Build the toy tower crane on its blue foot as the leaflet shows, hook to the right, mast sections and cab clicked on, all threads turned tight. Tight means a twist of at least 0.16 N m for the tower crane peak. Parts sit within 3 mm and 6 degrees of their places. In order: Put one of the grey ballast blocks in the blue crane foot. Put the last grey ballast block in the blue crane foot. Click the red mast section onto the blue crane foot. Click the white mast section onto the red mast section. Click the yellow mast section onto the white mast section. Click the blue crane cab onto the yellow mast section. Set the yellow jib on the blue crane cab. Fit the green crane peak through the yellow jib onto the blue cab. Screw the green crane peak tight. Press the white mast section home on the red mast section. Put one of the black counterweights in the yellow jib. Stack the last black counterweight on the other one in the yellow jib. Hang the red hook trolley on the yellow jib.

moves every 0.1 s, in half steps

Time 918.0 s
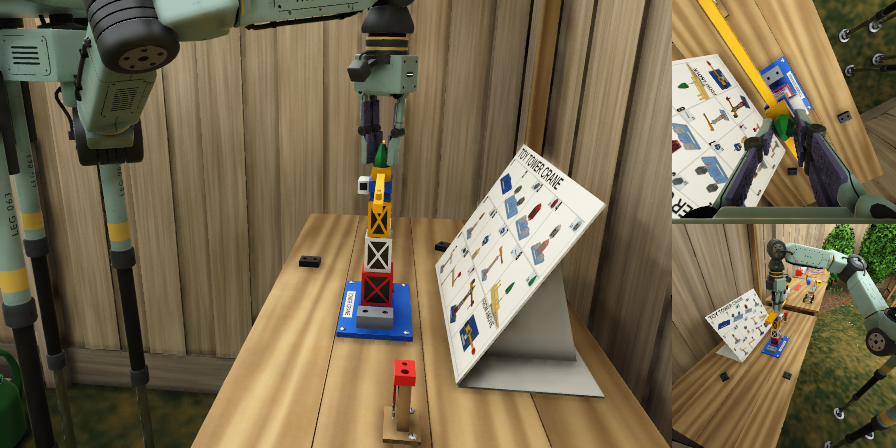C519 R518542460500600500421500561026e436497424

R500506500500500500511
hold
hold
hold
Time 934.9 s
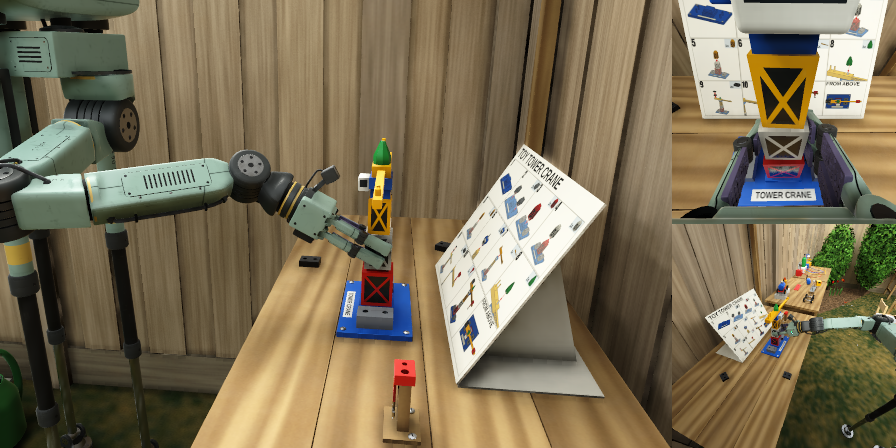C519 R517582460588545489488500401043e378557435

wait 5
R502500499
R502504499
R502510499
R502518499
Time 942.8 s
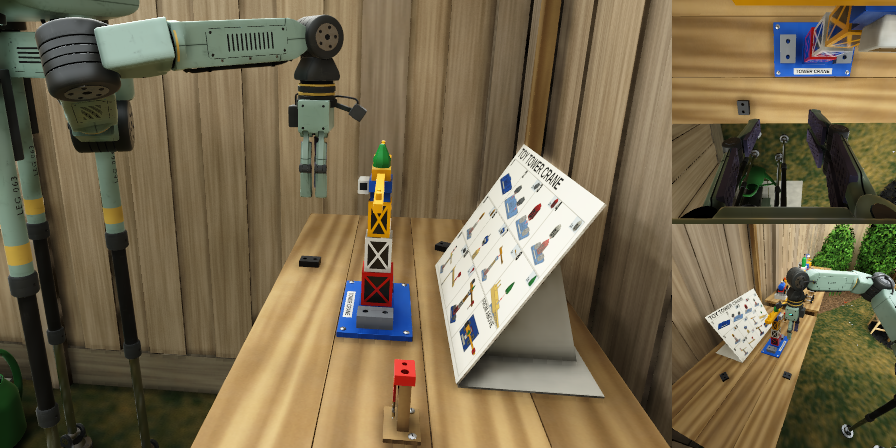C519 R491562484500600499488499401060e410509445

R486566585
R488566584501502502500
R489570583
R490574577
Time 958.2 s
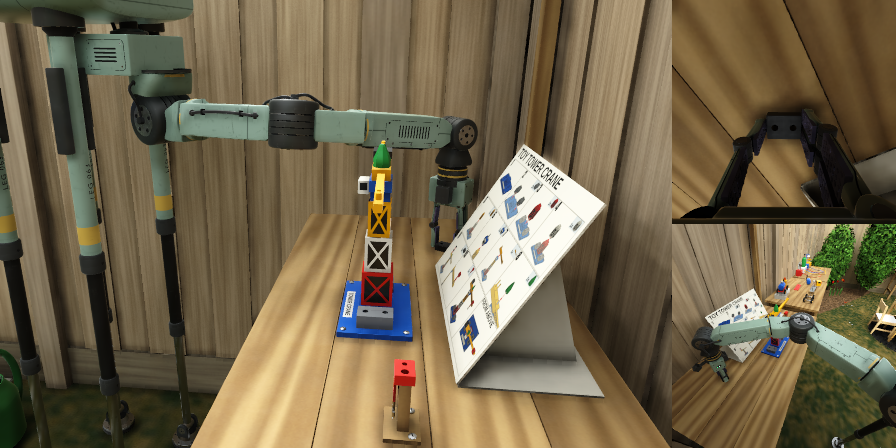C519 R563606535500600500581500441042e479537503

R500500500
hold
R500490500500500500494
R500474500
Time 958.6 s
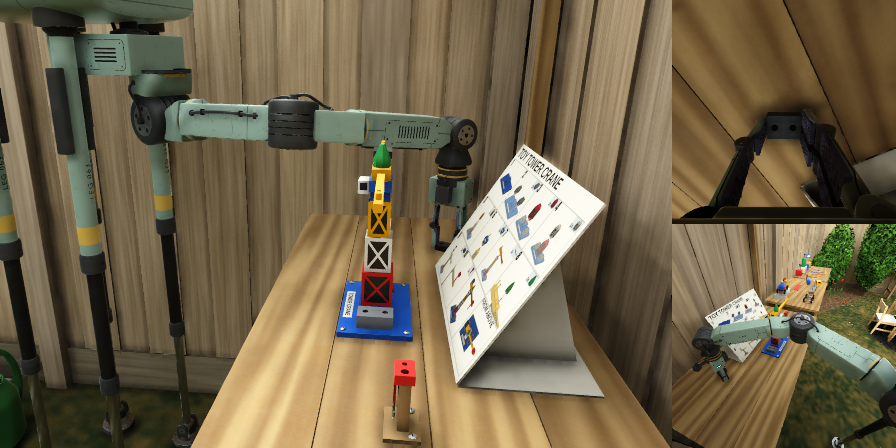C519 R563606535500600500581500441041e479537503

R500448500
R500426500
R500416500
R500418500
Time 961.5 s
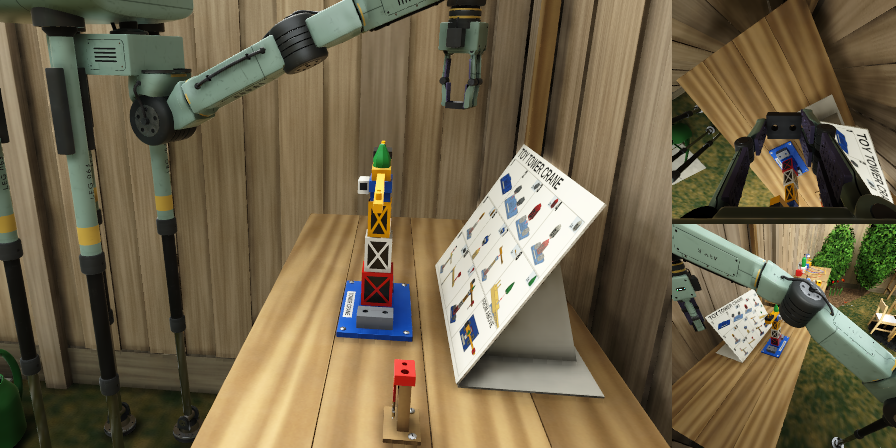C519 R563527535500600500581500441041e481501527

hold
hold
B503498500
B512492500
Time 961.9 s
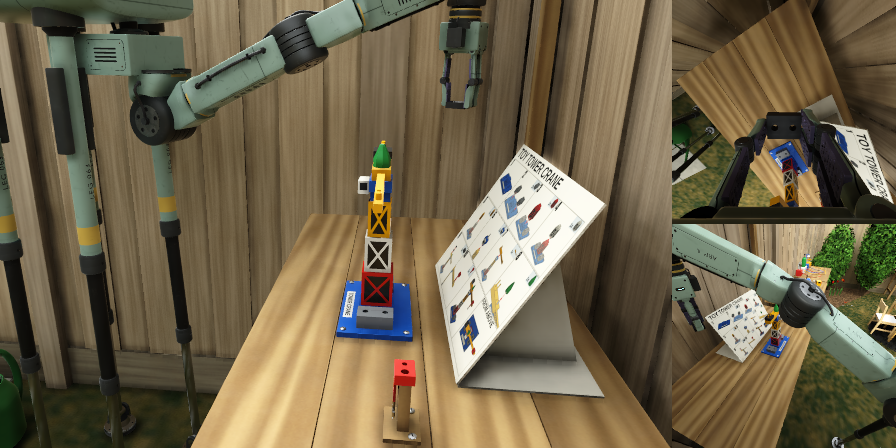C519 R564526535500600500581500441041e481501527

B525483500
B537474500
B545468500
B549465500
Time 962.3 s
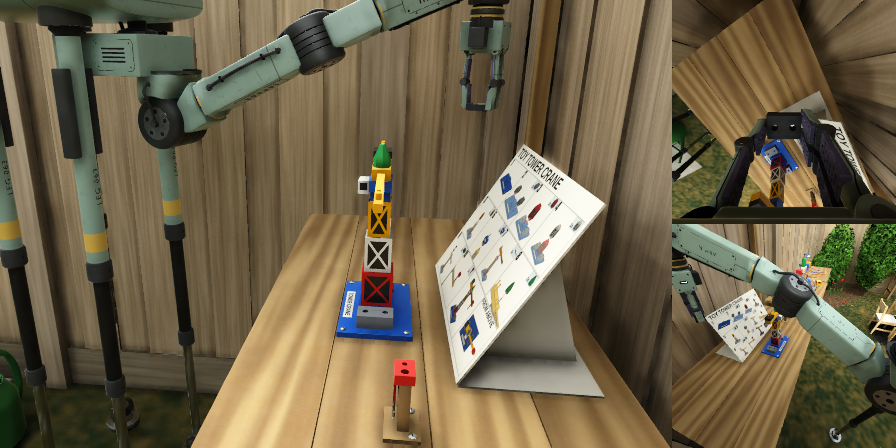C519 R574526522500600500581500441041e491501514

B547466500
B542470500
B531477500
B520486500
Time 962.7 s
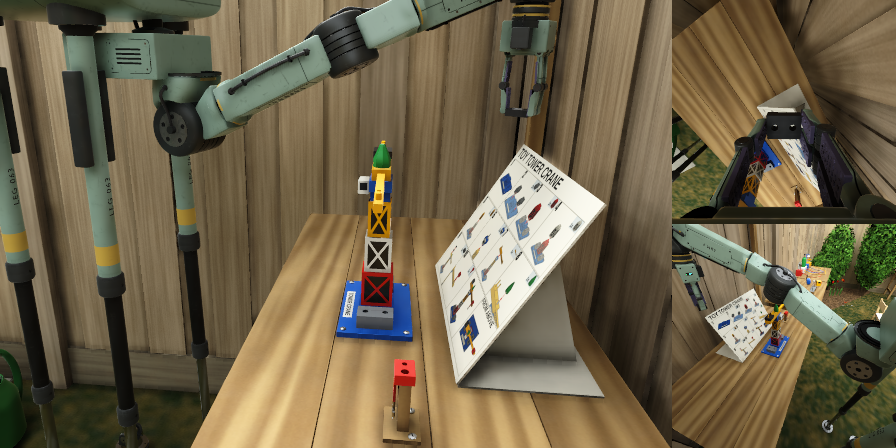C519 R587527504500600500581500441041e504501497

hold
hold
hold
hold
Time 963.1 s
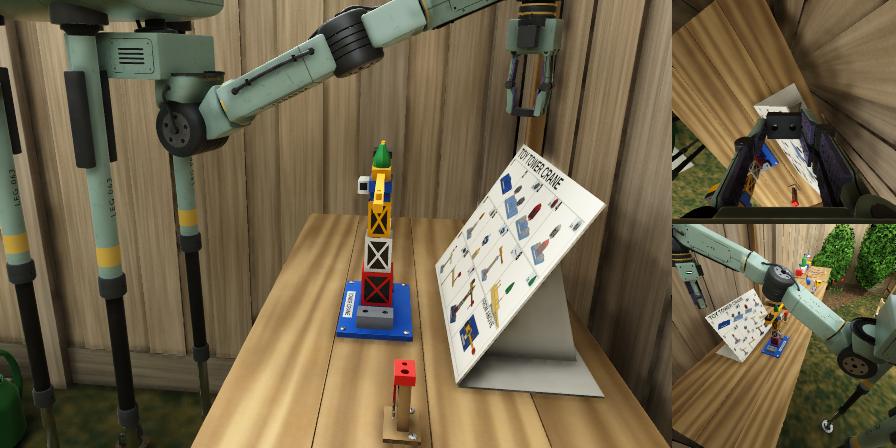C519 R588526504500600500581500441041e505501495

hold
hold
hold
R488500495500506500500
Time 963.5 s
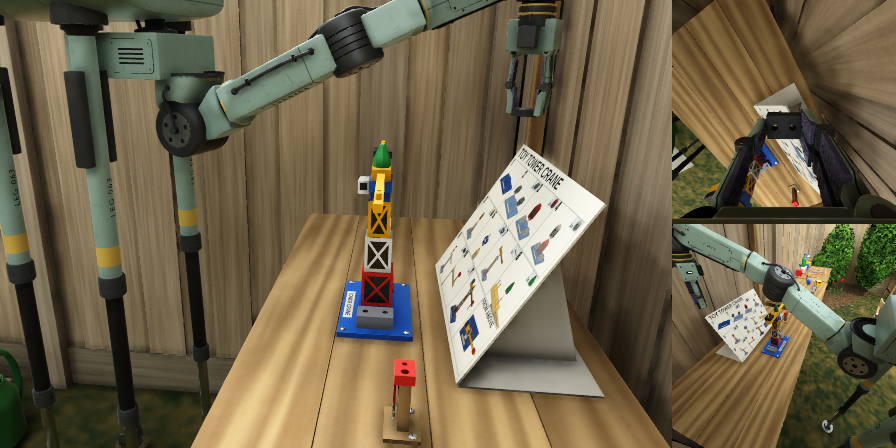C519 R588527503500600500581500441041e505501495

R472500489500512500500
R450498482500522500500
R431498478500530500500
R420500474501536502500
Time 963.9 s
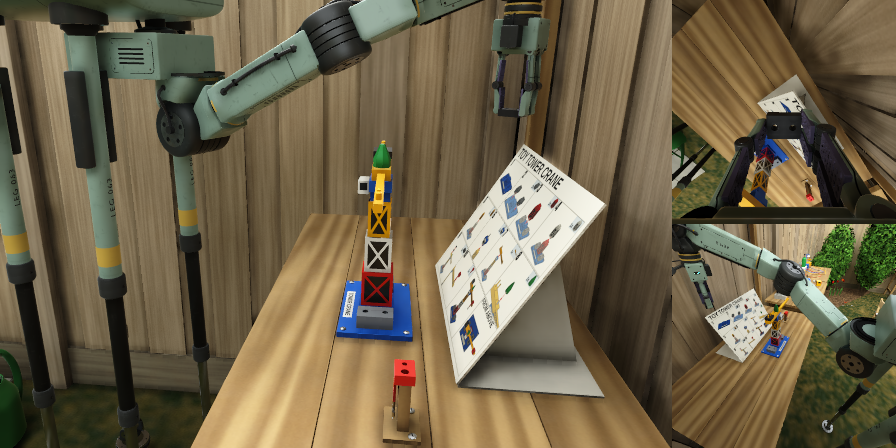C519 R579527500501600499572499430041e497499480

R413500472501538502500
R411500473501538502500
R411498473501538502500
R412500470501540502500
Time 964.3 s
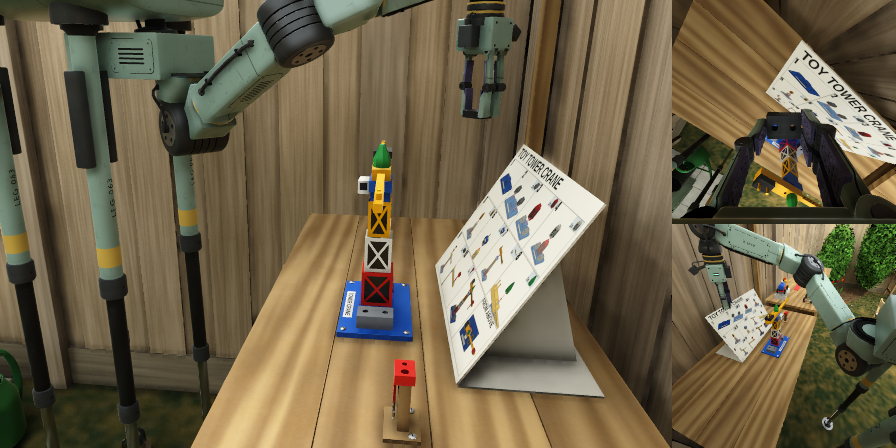C519 R561527495501600499551499414041e481496463

R412500470503540503500e427498442
R413500472503538503500e432510445
R412498470501540502500e427506452
R412498470501540502500
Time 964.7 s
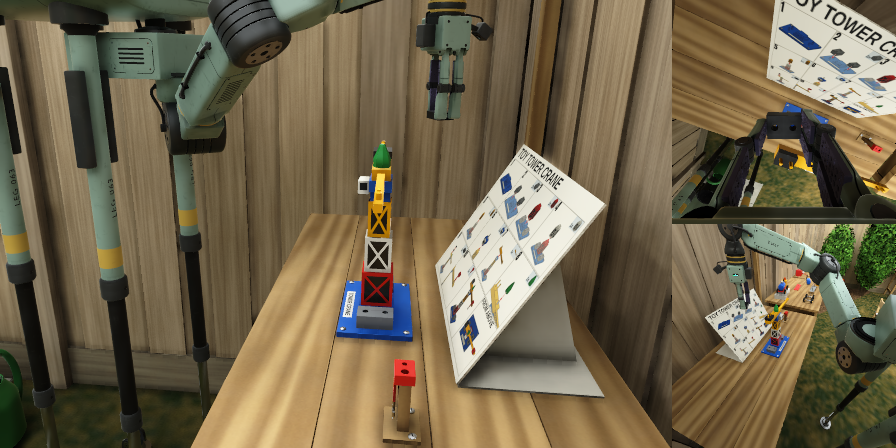C519 R543527489501600500525500403041e466496452

R413498472501538502500
R414502473500538503500
R420508474500536503500
R438520479501528502500
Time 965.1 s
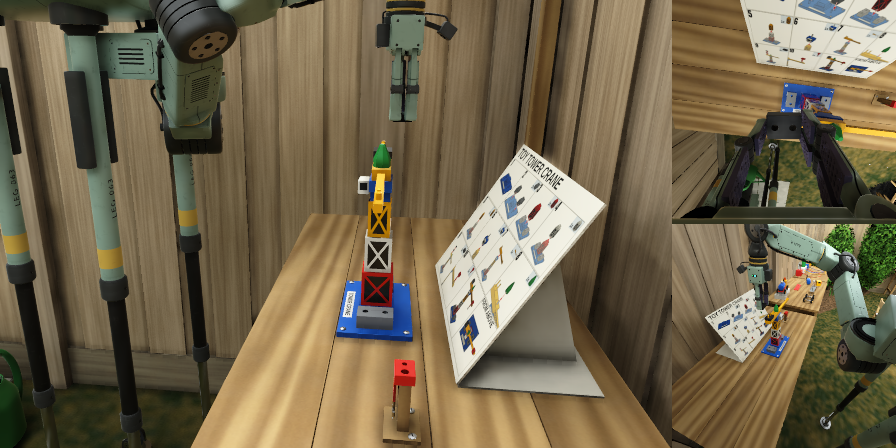C519 R525527483500600499498499400041e448494446

R459530485501520502500
R479534491
R492526497
R500516500
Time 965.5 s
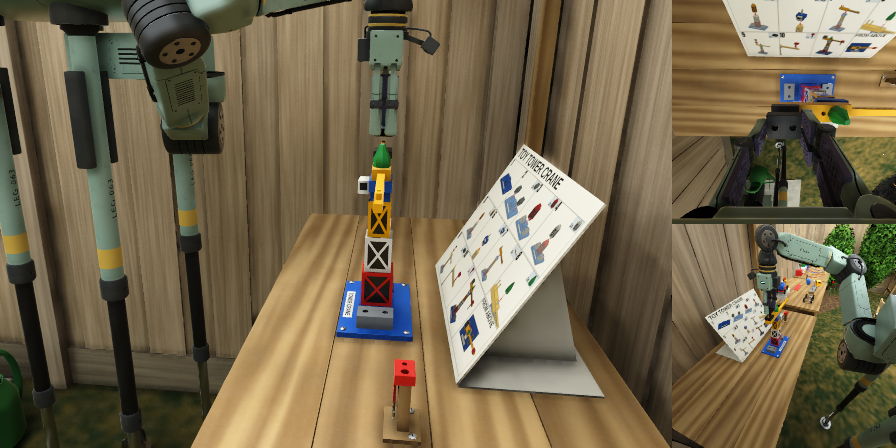C519 R519533481500600500489500401041e441496443

hold
hold
R500498500
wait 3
R500504497
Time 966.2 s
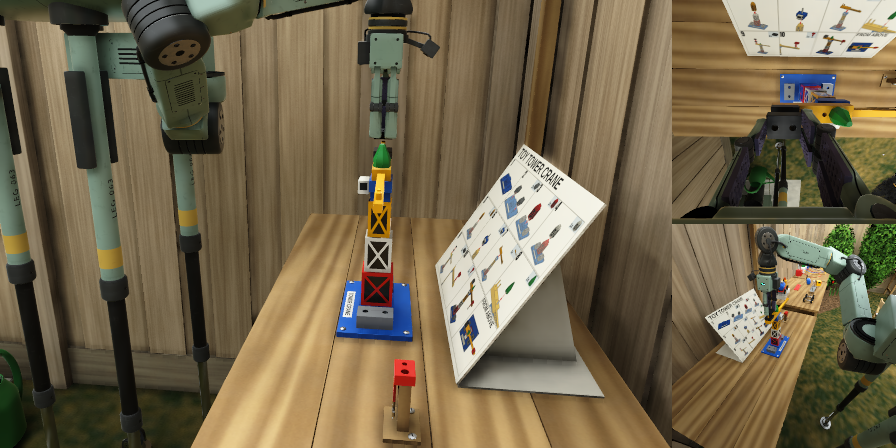C519 R520534481500600500489500401041e441496443

R499510496
R499516496
R499518498
R500518500
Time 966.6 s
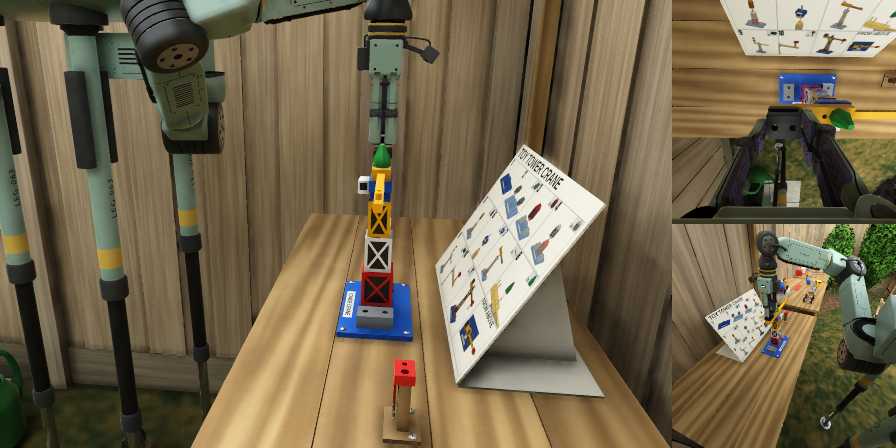C519 R519537481500600500490500401041e441497442

R500516500
R500510500
hold
hold
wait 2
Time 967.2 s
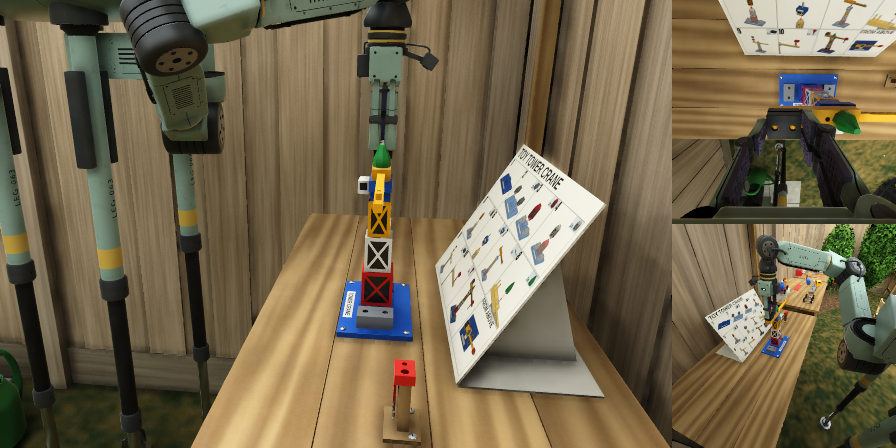C519 R519539481500600500489500401041e441498442

R500500500500500500513
hold
hold
hold
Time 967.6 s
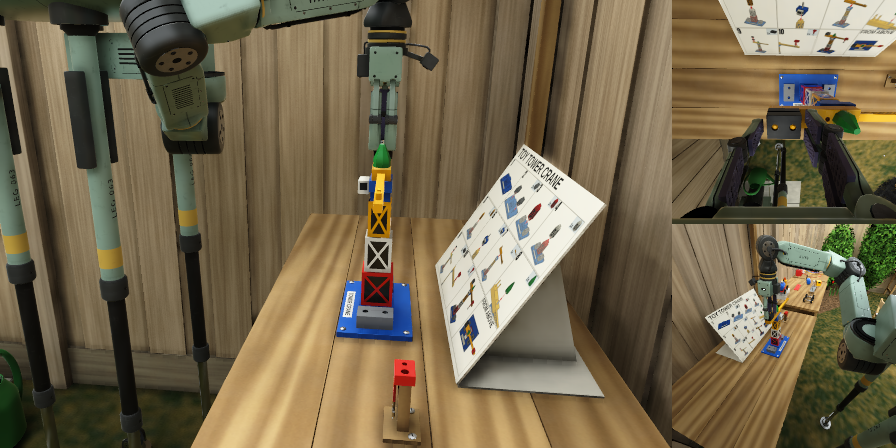C519 R519539481500600500489500401054e441498442

hold
hold
R500496500
R500482500
R502464496
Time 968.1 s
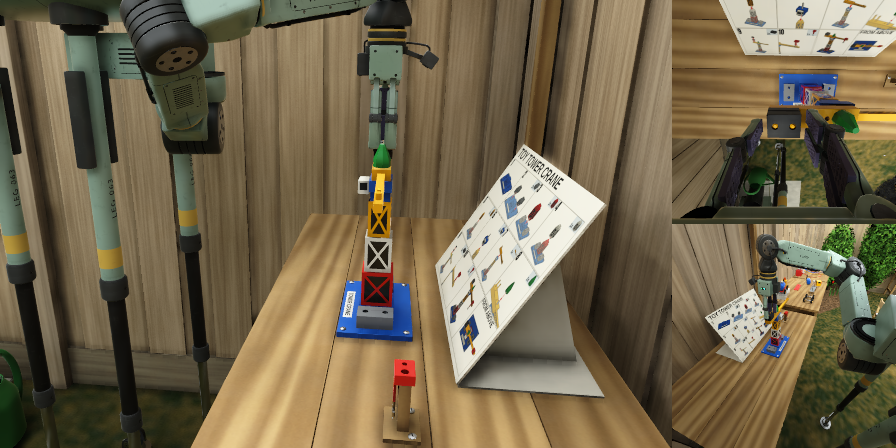C519 R519538481500600500489500401054e441498442

R506448479
R510444457
R519462426
R525488403
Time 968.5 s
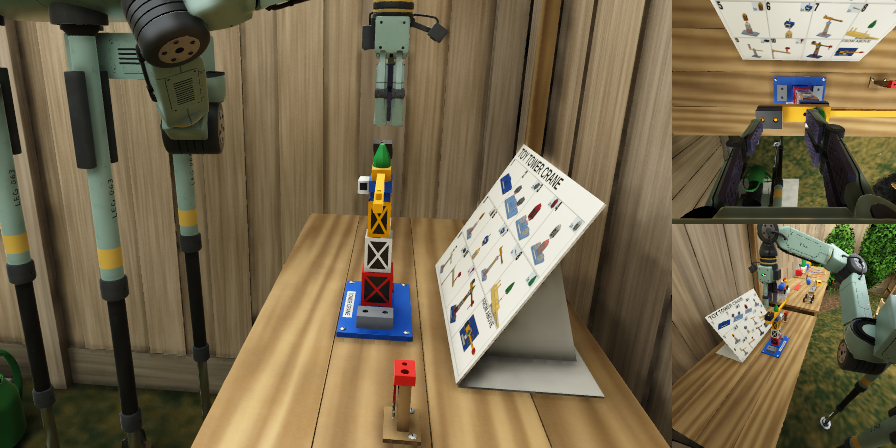C519 R522528472500600500489500401054e441496443

R527502390
R527504390
R523512388
R520520391
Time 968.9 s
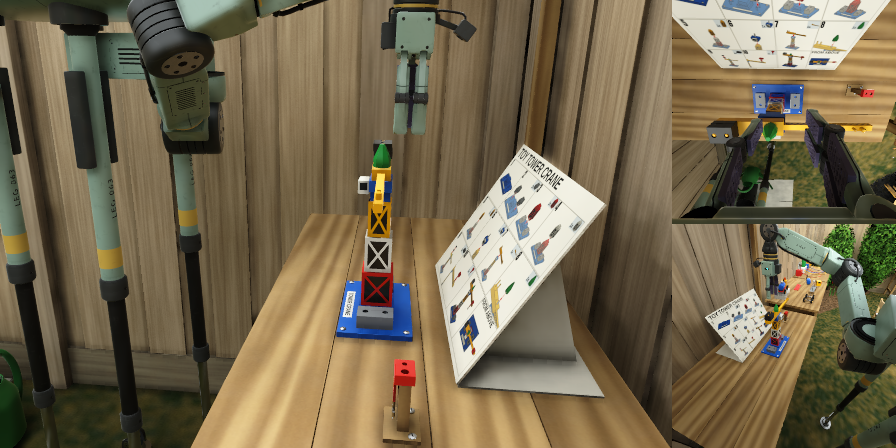C519 R527528450500600501490501401054e443500441

R513532392
R506542393
R498552399
R493560403
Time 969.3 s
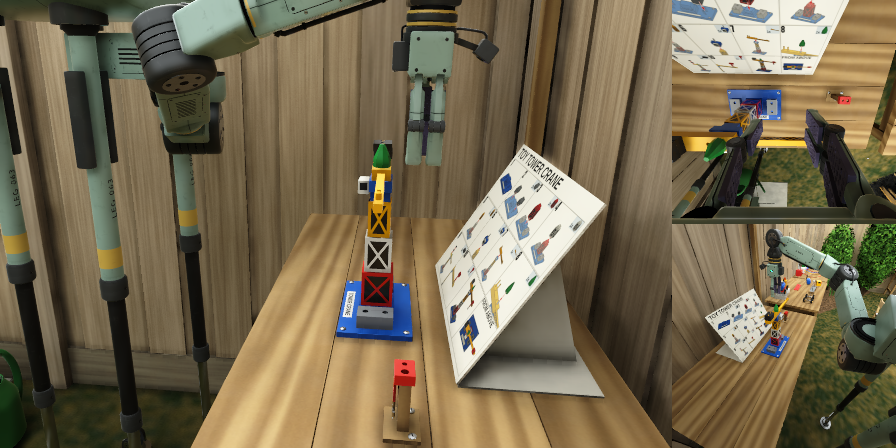C519 R528536428499600501489501401054e444506439

R490568406
R487572411
R481576413
R478578416
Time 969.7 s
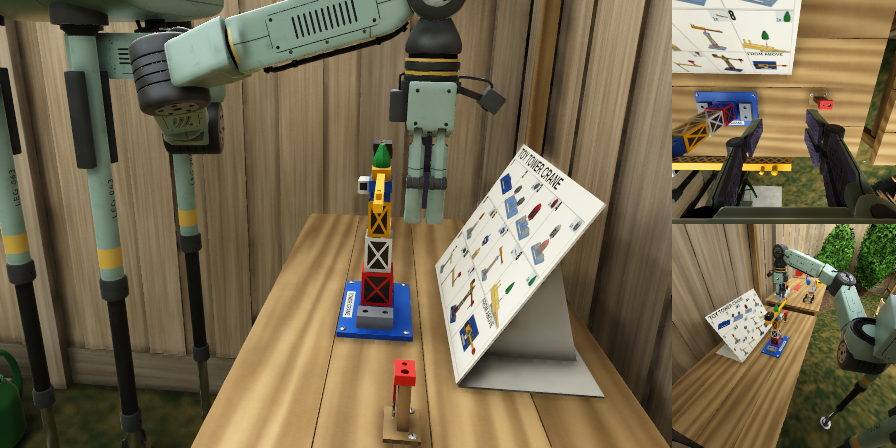C519 R525551409499600501489501401054e443514435

R479578420
R481578422
R481578422
R481576429
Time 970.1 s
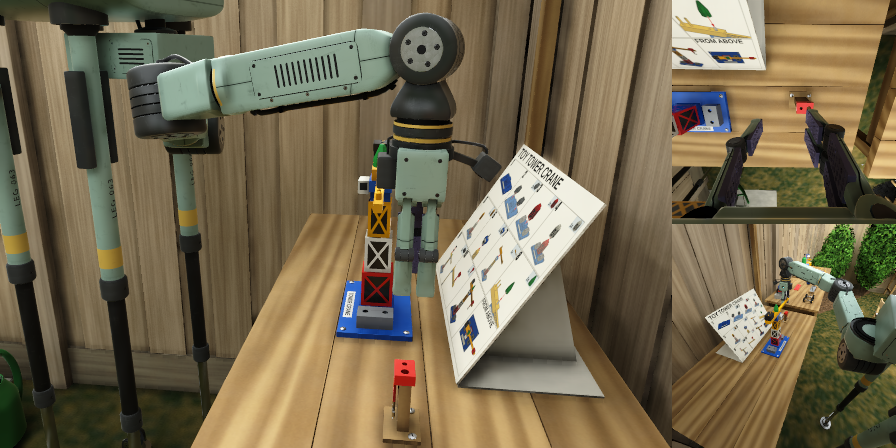C519 R521567393500600501489500401054e442522433

R486570444
R492562462
R497544481
R498532494
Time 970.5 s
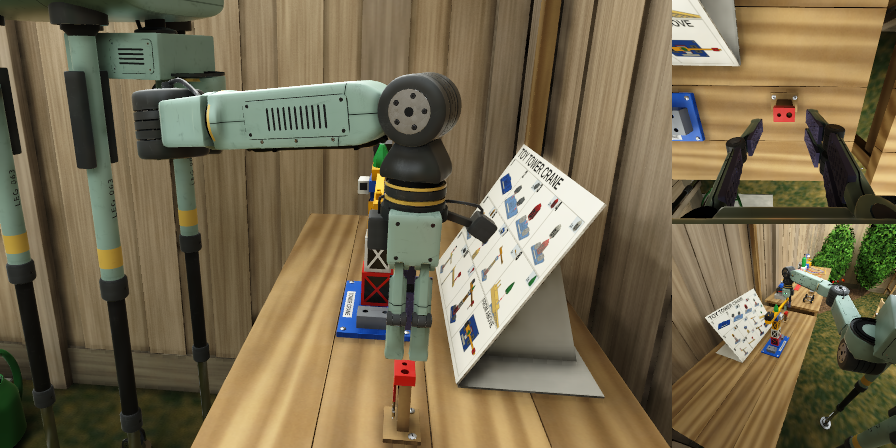C519 R519579384500600500489500401054e443529432

R500514500
hold
hold
hold
R500500500
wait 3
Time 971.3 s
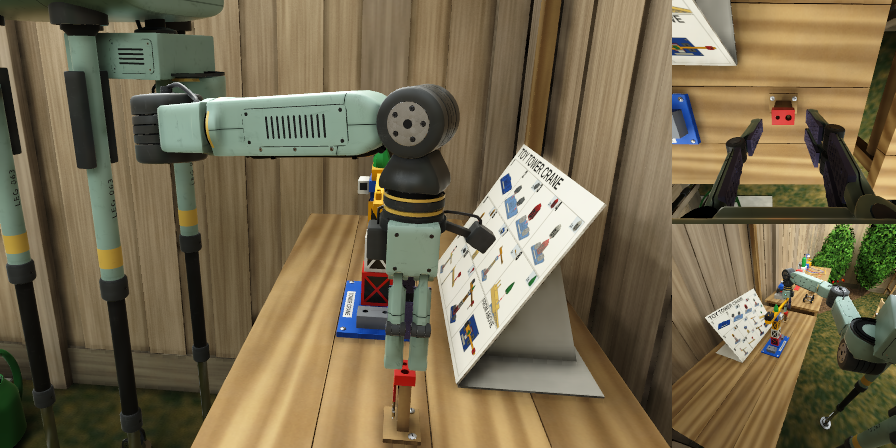C519 R519581384500600500489500401054e443530432

R500510500
R501522502500500500494
R501532502
R500532500500500500492
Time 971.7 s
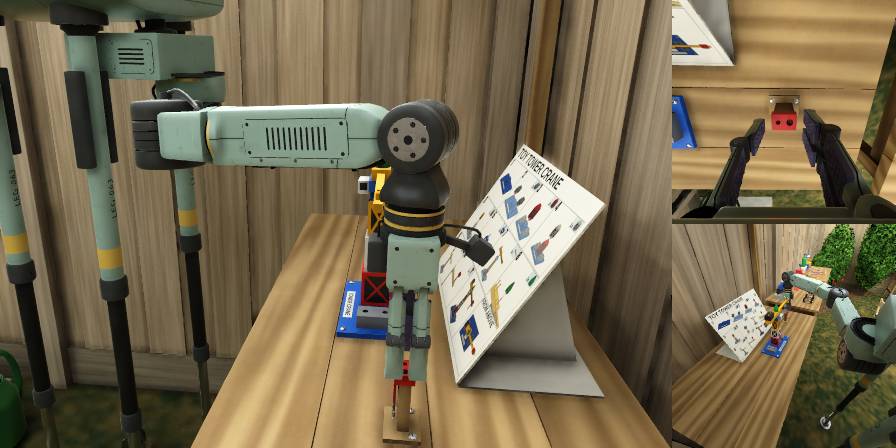C519 R519586384500600500489500401046e442531432

R500526500
R500518500
hold
hold
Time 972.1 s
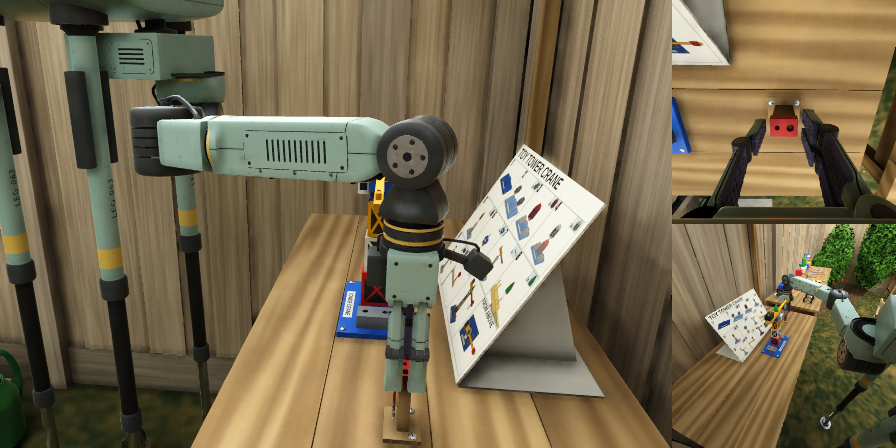C519 R519589384500600500489500401046e442533431

R500500500
R500500500500500500483
hold
hold
hold
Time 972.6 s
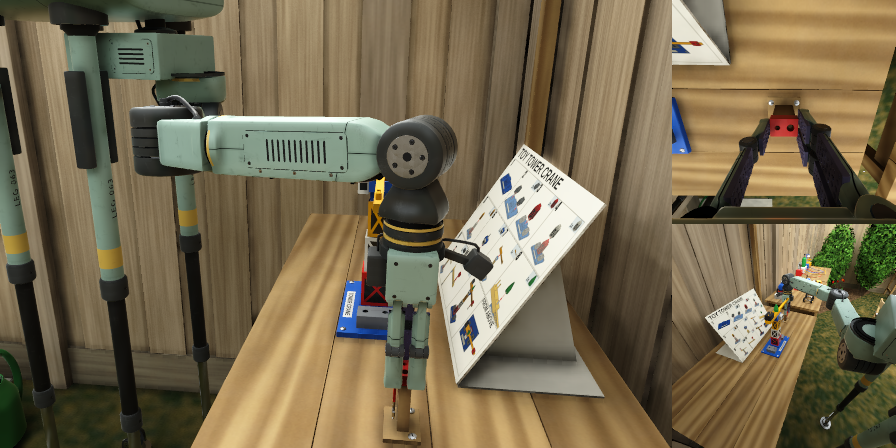C519 R519589384500600500489500401034e442533431

hold
hold
R500500500500500500494
hold
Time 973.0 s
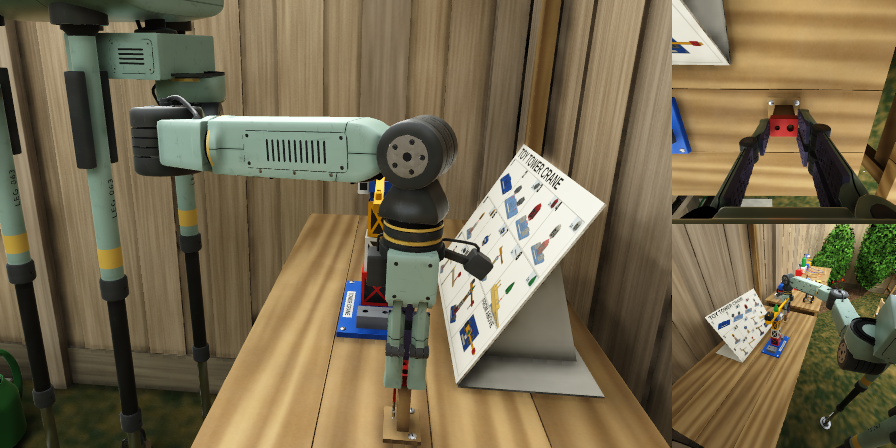C519 R519589384500600500489500401033e442533431

R500492500
R500480500
R500464500
R500450500
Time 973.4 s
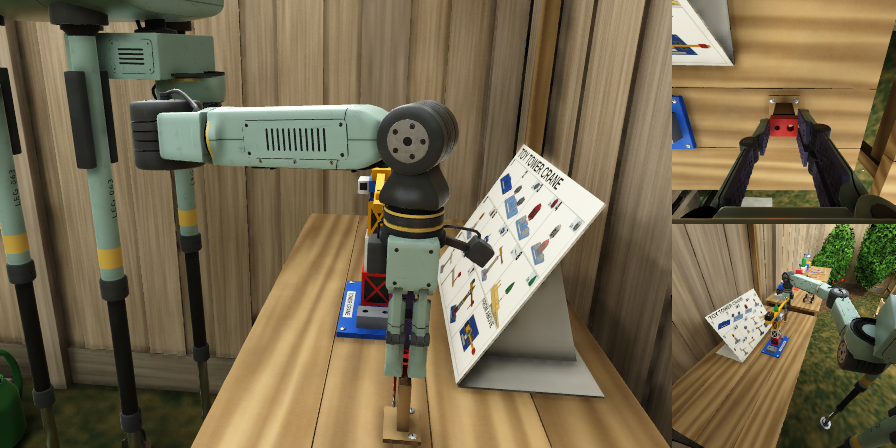C519 R519584384500600500489500401033e442532432

R500440500
R500436500
R501444502
R500460500
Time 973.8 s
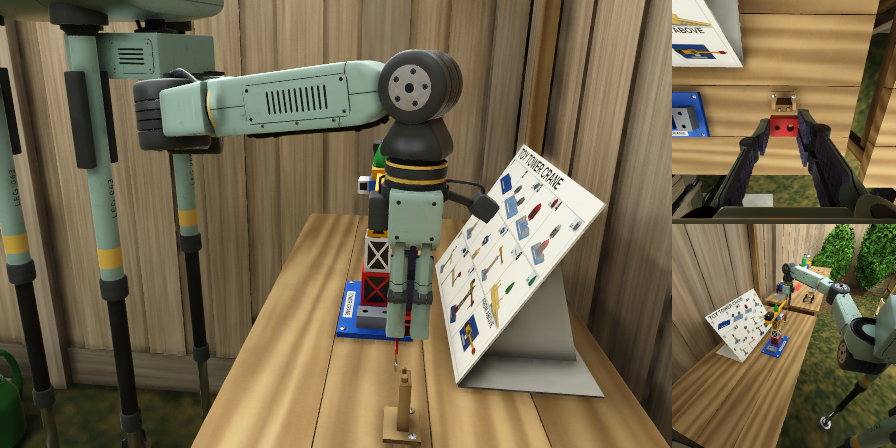C519 R519572384500600500489500401033e444525433

R500478500
hold
hold
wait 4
R499500498
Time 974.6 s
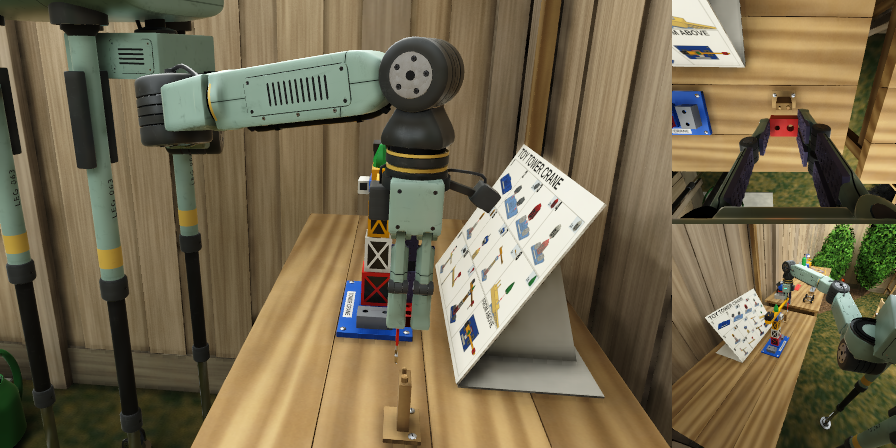C519 R519570384500600500489500401033e444524433

hold
hold
hold
R489490509
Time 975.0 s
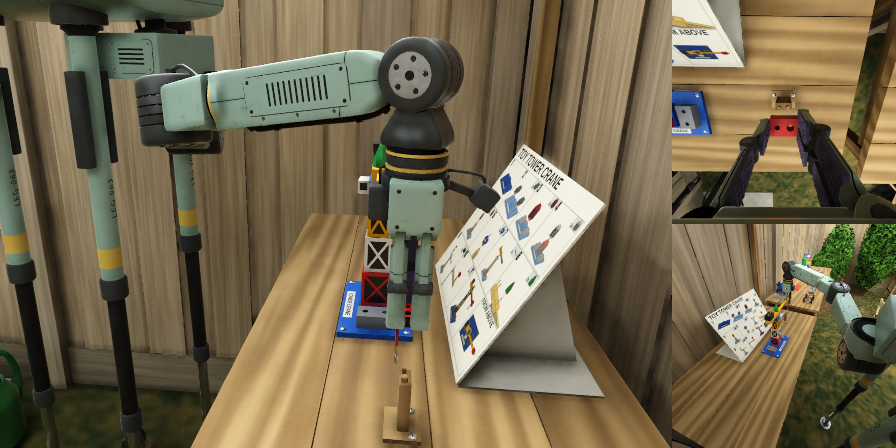C519 R519570384500600500489500401033e444524433

R476474518
R457454529
R444438540
R441428551
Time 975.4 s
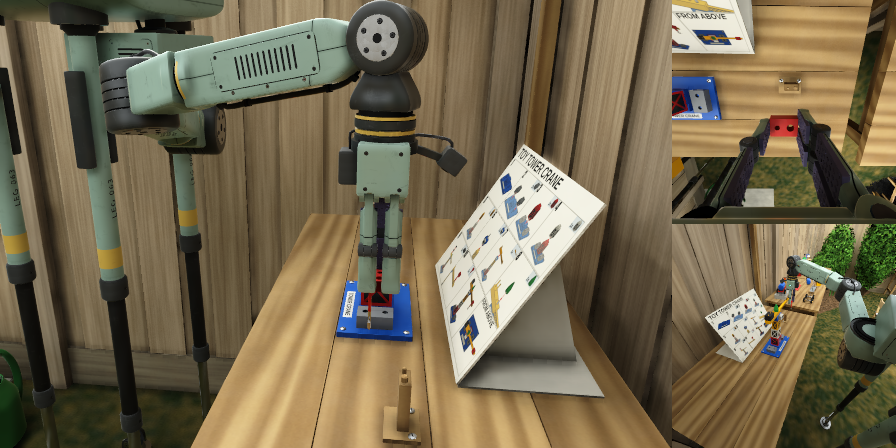C519 R510560391500600499489499401033e433520433

R447422561
R465418570503500500500
R481418577
R501422581
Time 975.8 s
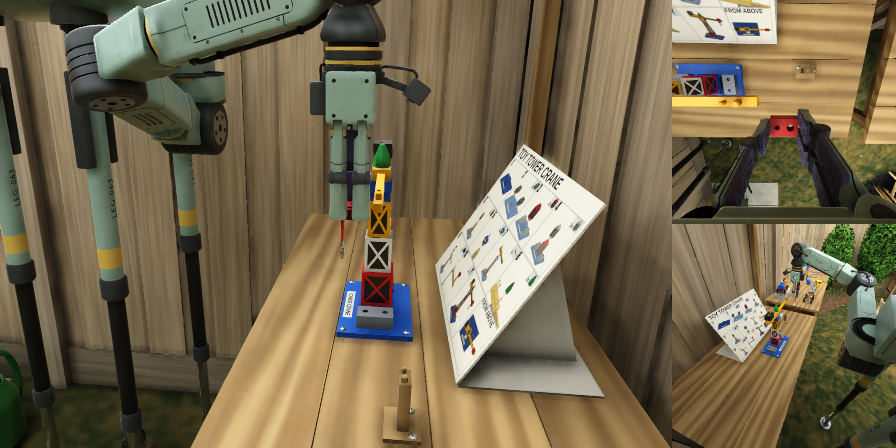C519 R503544405500600499489499401033e422511435

R514432578
R517456567
R513488549
R506512529
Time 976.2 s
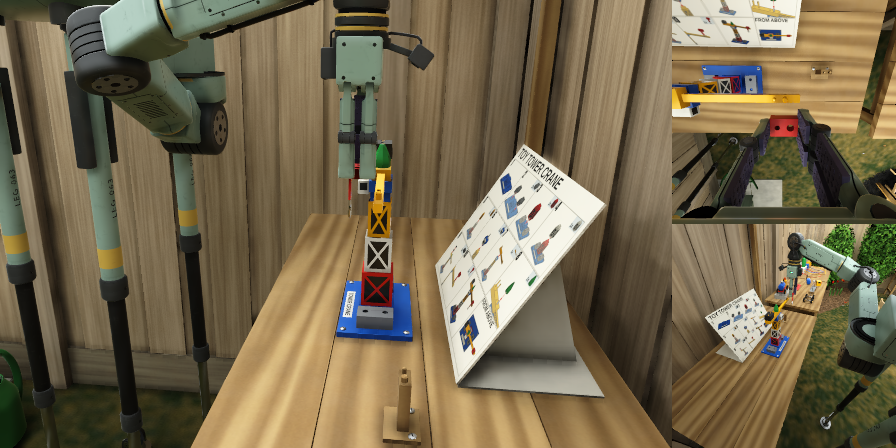C519 R506537418500600500489500401033e423506438

R503520510
R501514502
hold
hold
hold
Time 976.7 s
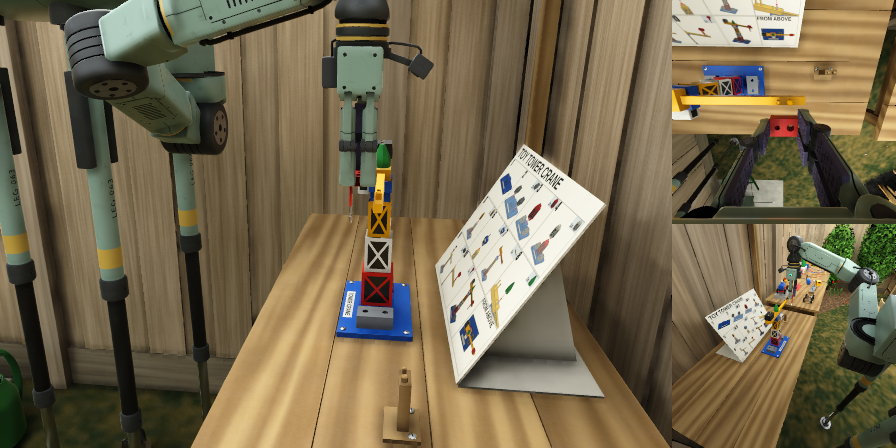C519 R506539419500600500489500401033e422507437

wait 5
R516502497
R530504495
R534506497
R526506499
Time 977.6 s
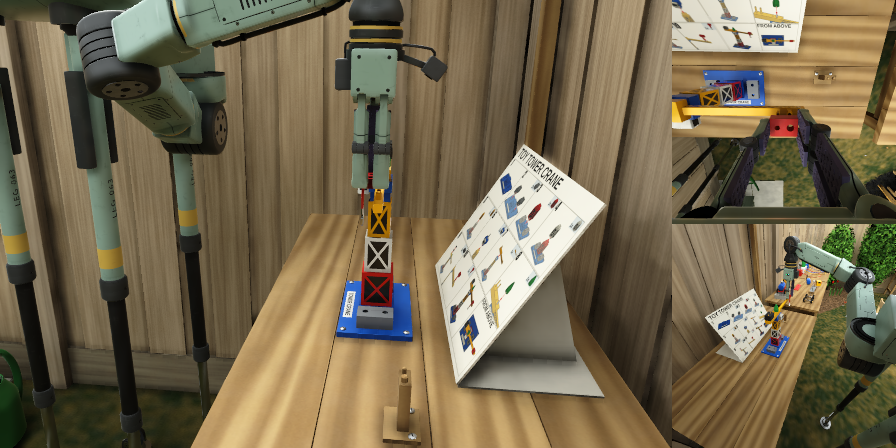C519 R511540418500600500489500401033e427507437

R514504498
R504506499
R500510500
R500512500
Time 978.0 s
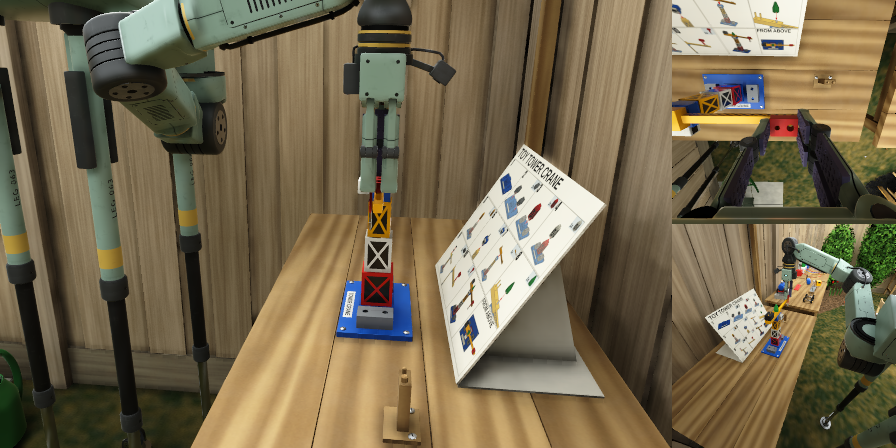C519 R513541418500600500489500401033e428507436

R500512500
R500512500
hold
hold
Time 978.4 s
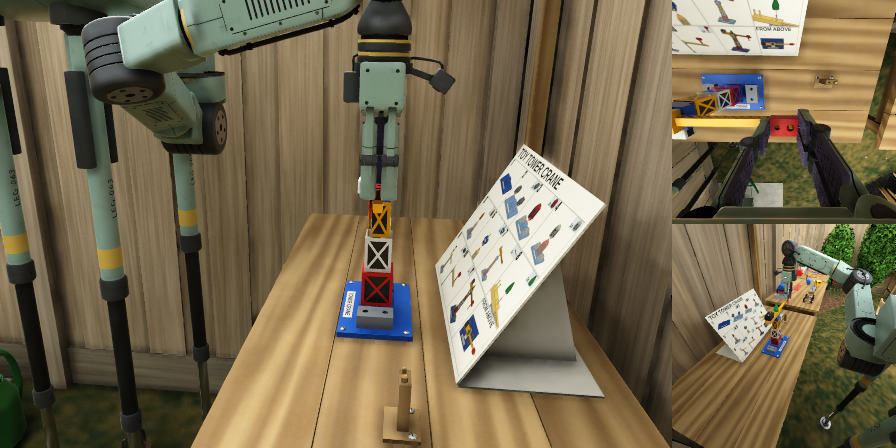C519 R513544418500600500489500401033e428509436

R500500500
hold
R500500500500502500513
hold
R500500500500500500500
